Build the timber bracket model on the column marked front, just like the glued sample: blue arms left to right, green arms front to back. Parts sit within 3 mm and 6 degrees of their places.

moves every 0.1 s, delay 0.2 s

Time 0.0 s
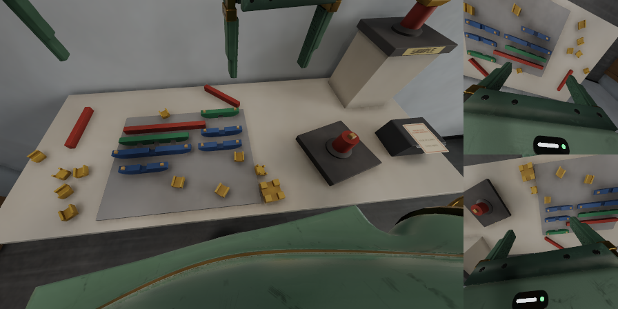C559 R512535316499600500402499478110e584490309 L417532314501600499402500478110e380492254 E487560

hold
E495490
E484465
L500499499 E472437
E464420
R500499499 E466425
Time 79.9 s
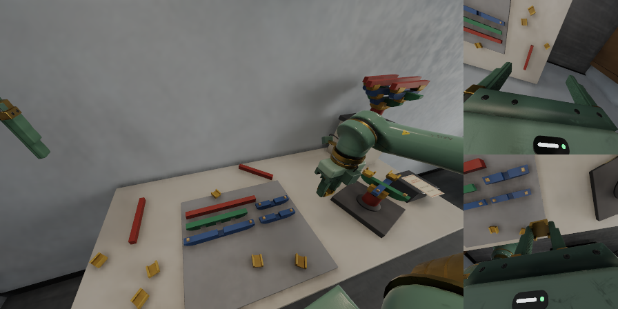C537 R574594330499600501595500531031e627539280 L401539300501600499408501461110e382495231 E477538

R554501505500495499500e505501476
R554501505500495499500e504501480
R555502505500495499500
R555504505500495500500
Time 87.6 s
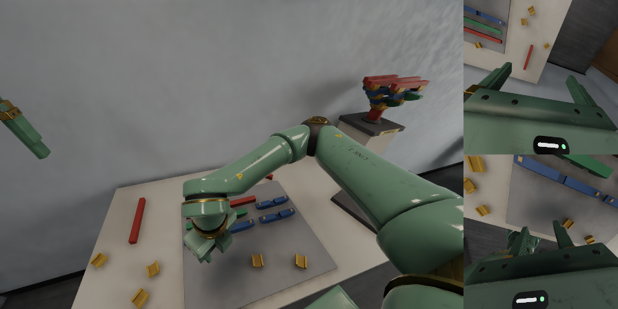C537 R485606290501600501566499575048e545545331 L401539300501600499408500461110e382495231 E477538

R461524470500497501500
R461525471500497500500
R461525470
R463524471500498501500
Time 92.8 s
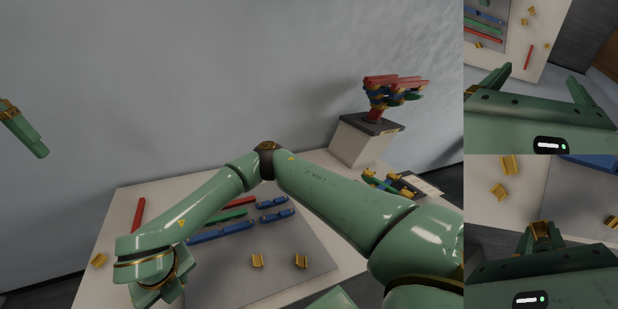C537 R465615277499600500577501564031e520555322 L402538300501600499408501461110e382495231 E477538

R535475531500514499500
R536477531500514499500
R537479530500514500500
R539481529500514500500
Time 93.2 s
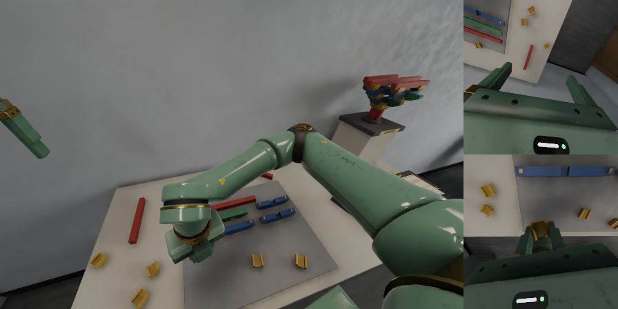C537 R480604291500600500589500546031e540547329 L401538300501600499408501461110e382495231 E477538

R541484529500514499500
R542487528500514499500
R543490527500514499500
R545493526500514499500
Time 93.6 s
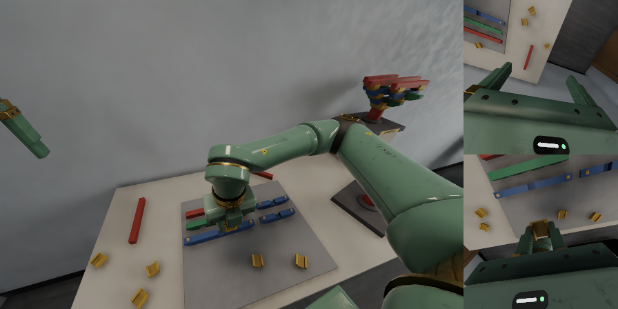C537 R498596304499600500596501526031e563542331 L401538300501600499408501461110e382495231 E477538

R546495525500515499500
R547497524500514500500
R548499523500514500500
R548500521500514499500
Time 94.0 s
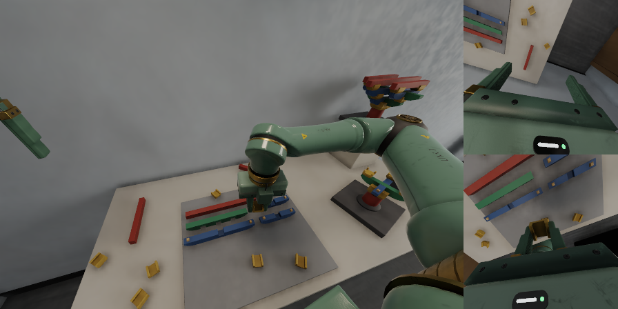C537 R517593316500600500600500505031e587539324 L401538300501600499408501461110e382495231 E477538

R548500521500514499500
R549500520500514499500
R550500518500514500500
R550500516500514500500
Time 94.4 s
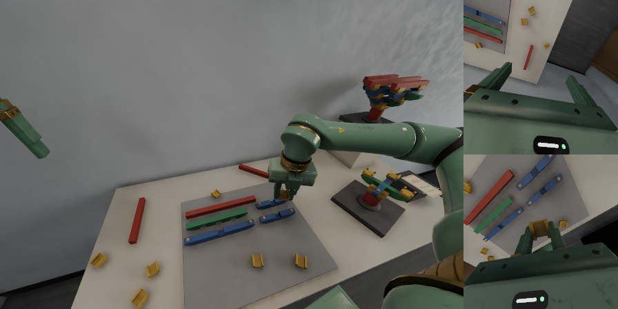C537 R538593326500600500599500484031e608539310 L401538300501600499408501461110e382495231 E477538

R551500514500514499500
R551500513500514499500
R551500512500515499500
R552501511500515499500
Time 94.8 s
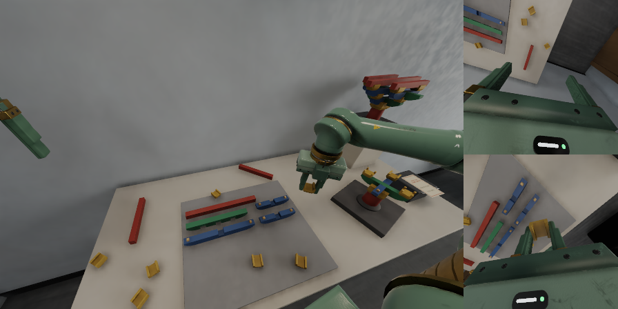C537 R561593333500600500593500463031e621538294 L401538300501600499408501461110e382495231 E477538

R552501510501514500500
R552502509501513500500
R551503508500514499500
R552505507500514499500e505501484
